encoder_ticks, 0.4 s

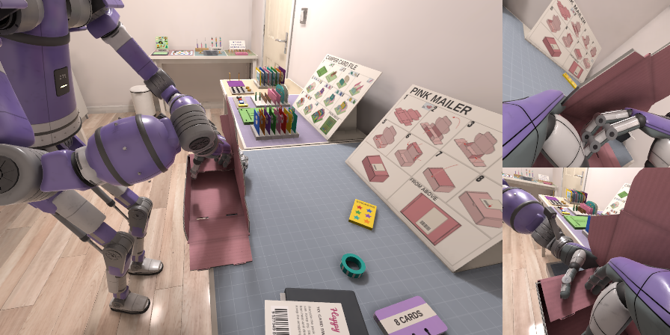R joints 46 31 -24 96 72 -80 -25, 443 -109 848, -28 19 -94, 54 84 0, 81, tips 15 -2 124, 21 95 125, 4 95 125, -12 96 122. L joints 48 25 -60 77 -13 17 134, 481 -80 843, -9 -99 -9, -100 8 4, 96, tips 14 16 121, 21 -109 122, 4 -110 124, -13 -110 120. Torso joints 455. Base. Camera 566 -644 1214, 0 83 -56, 100 2 3
2570,2404,1770,3141,2869,1142,1769,81,15,-2,124,21,95,125,4,95,125,-12,96,122,2592,2330,1366,2928,1900,2244,3577,96,14,16,121,21,-109,122,4,-110,124,-13,-110,120,455,0,0,2048

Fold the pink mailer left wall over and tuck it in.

2558,2389,1760,3100,2853,1173,1741,82,15,-2,124,21,95,125,4,95,125,-12,95,122,2577,2319,1383,2910,1897,2265,3558,96,5,18,119,21,-110,123,4,-110,123,-13,-110,120,455,0,0,2048
